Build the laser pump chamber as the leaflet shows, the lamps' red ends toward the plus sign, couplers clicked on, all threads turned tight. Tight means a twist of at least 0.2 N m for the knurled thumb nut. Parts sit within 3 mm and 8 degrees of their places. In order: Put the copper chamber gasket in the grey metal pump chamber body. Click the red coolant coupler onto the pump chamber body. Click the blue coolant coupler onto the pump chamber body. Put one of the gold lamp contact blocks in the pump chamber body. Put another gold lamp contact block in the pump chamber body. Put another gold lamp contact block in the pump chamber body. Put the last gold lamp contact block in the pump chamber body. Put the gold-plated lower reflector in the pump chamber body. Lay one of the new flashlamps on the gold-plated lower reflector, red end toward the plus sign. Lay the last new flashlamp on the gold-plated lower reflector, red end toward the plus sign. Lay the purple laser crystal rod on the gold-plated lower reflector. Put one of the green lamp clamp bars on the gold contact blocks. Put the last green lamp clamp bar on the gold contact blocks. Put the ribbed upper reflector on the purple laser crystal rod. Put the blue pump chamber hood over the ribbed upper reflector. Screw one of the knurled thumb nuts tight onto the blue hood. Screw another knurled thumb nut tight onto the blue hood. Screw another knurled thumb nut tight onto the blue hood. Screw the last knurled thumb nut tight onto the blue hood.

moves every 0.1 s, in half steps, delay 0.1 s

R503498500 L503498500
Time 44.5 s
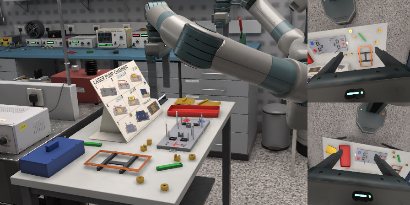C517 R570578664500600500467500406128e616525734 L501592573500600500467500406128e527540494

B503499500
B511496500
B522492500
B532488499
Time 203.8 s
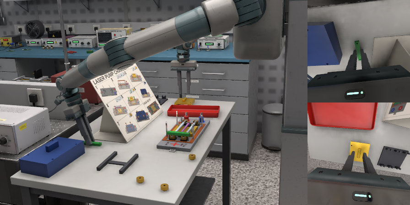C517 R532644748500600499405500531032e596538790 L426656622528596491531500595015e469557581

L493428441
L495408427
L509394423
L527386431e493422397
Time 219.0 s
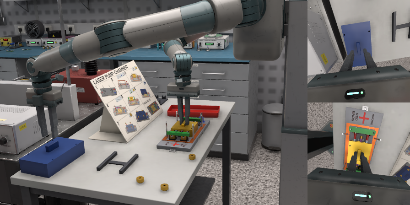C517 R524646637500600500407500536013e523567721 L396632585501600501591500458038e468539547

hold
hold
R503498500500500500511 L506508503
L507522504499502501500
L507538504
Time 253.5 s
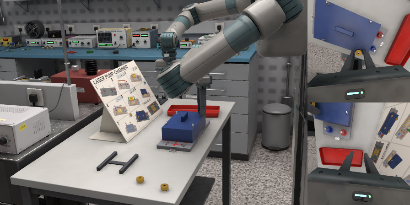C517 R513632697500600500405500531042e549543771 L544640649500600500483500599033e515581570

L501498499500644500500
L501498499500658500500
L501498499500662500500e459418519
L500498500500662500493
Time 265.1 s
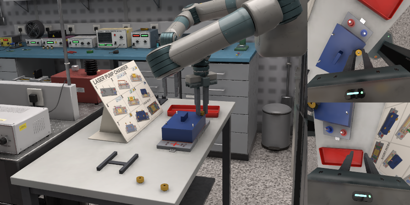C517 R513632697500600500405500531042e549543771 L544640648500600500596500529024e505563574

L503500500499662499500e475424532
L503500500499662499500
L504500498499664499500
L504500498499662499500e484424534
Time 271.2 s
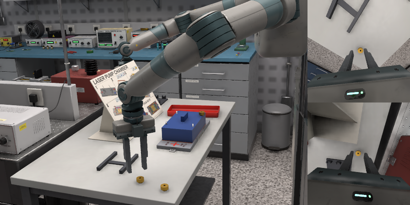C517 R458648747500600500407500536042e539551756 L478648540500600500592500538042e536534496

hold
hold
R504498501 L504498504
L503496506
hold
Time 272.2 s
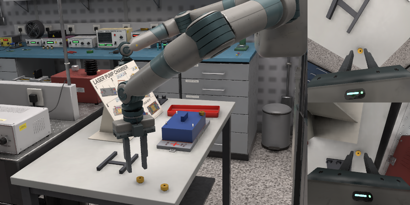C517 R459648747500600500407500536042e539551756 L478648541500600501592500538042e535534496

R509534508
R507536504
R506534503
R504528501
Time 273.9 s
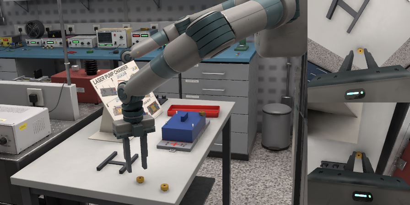C517 R459657749500600501407500537024e539556753 L478648541500600501592500538042e535534496

R499428533500494500500
R507404537499490499500
R516378532500486500500
R528362526499484499500
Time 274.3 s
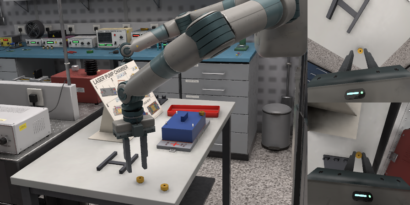C517 R459648753499600500406499534024e540551758 L478648541500600501592500538042e535534496

R537356519500482500500 L504498501
R544354512499480499500
R551356502499476499500
R555360489499470499500e538424547
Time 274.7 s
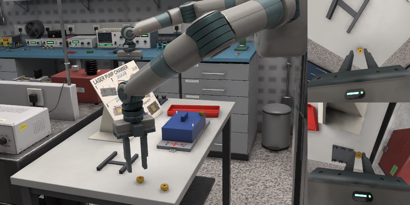C517 R463626757499600500403499525024e547538769 L478648541500600501592500538042e535534496

R560370469500458497500
R564384450501448499500
R569404428500434497500
R573422406499422499500
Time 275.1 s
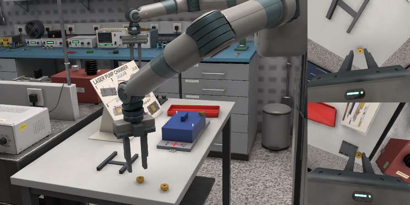C517 R472605753499600500400499505024e554526778 L478648541500600501592500538042e535534496

R574444388499412499500
R573464374499404499500
R572482367500402497500
R567498363500400497500e471496475
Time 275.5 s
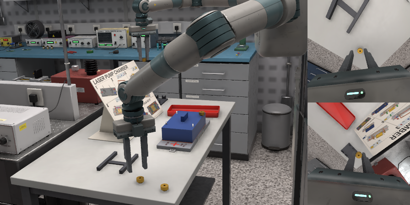C517 R483594737499600500408499461024e557522780 L478648541500600501592500538042e535534496

R566510361500400497500e461500468 Le490496507
R565518360499400499500
R563522364499400499500
R565532368499400499500
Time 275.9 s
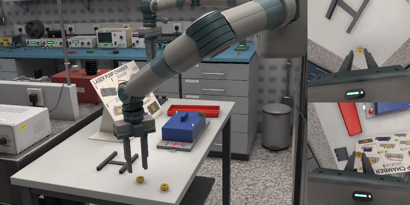C517 R493595716499600501442500418024e553521777 L478648541500600501592500538042e535533496

R562538374499400499500
R561546378499400499500
R559554383499400499500e442528434
R558564387500400500500
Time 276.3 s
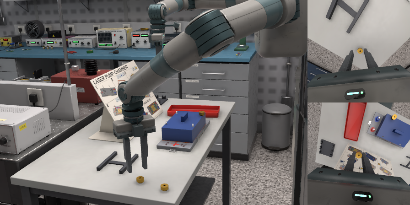C517 R502601695500600500494500400024e544525769 L478648541500600501592500538042e535533497

R558572392500400500500
R556580398500400500500
R553586404499402499500
R547588410499406499500
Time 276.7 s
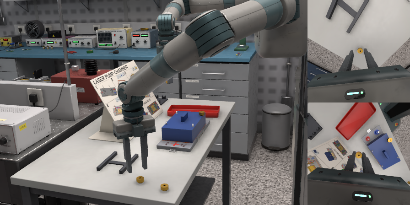C517 R511612677500600501548501412024e535531757 L478648540500600501592500538042e535533497

R539584418497414500500
R531576433499426501500
R516564449499444501500
R505552466500460500500
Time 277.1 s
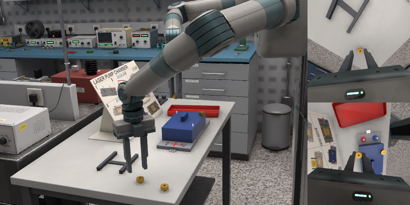C517 R518626664500600500584500445024e529539745 L478648540500600501592500538042e535533497

R497536480500476500500
hold
hold
hold
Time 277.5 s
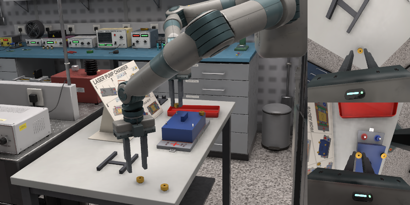C517 R518633659500600501592500461024e527544740 L478648541500600501592500538042e535533497

hold
hold
R501502501499500501500
R501506501
R503510503
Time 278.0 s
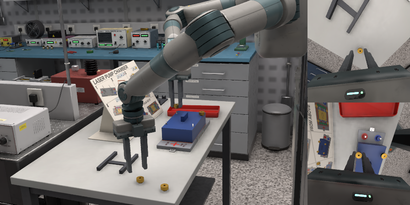C517 R517634659500600500592500461024e527544740 L478648541500600501592500538042e535533497

R503512503
R504514501
R503514500
R503514500
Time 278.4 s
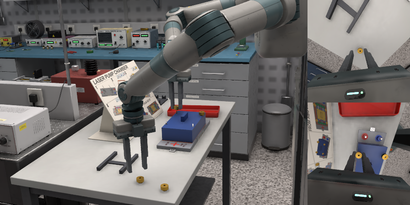C517 R518636659499600500592501461024e528545740 L478648541500600501592500538042e535533497

R501512501
R501512501
R503512503
R503512503500498500500
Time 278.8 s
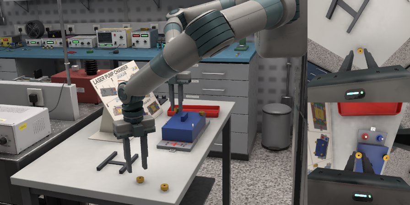C517 R517638659499600500592500461024e528547740 L478648540500600501592500538042e535533497

R503512503
hold
hold
R501498501
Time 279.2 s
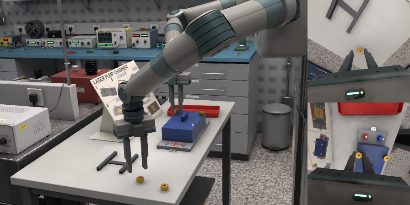C517 R517639658499600500593501462024e528547740 L478648540500600501592500538042e535533497

hold
hold
hold
hold
hold
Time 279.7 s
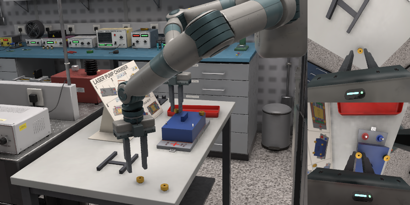C517 R517639658499600500593500462024e528547740 L478648541500600501592500538042e535533497

R503498503500548500500
R504498501500596500500
R504498501500634500500
R504500501500648500500
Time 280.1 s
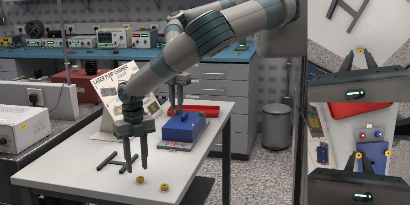C517 R517639658499600500578500437024e529549740 L478648540500600501592500538042e535533497

R504500501500652500500
R503500500500654500500
R503500500500656500500
R504500498500656500500
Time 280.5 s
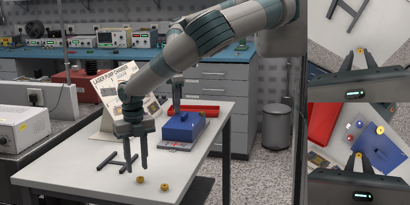C517 R517639659500600500506500400024e531556741 L478648541500600501592500538042e535533497

R504500498500656500500
R504500498500656500500
R504500498499654501500
R503500497499654501500
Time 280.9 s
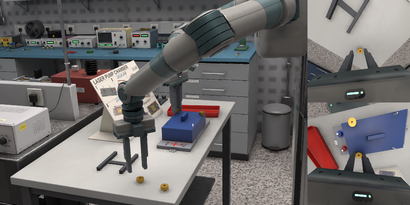C517 R517639659500600500428500431024e535565741 L478648541500600501592500538042e535533497

R503500497499654501500
R501500499499656501500
R501500499499656501500
R501500499499656501500
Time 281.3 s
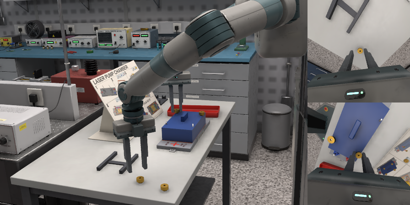C517 R517639659500600500400500508024e539573741 L478648541500600501592500538042e535533497

R501500499499656501500
R501500499499656501500
R501500499501656501500
R500500500501656501500
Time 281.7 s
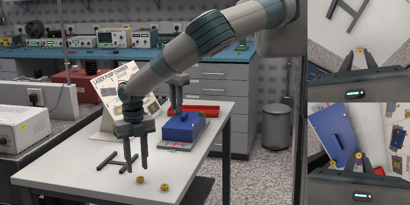C517 R517639659500600500441500581024e544582739 L478648541500600501592500538042e535533497

R500500500501654501500
R500500500501654501500e542568462
R500500500501656501500
R501500501501656501500
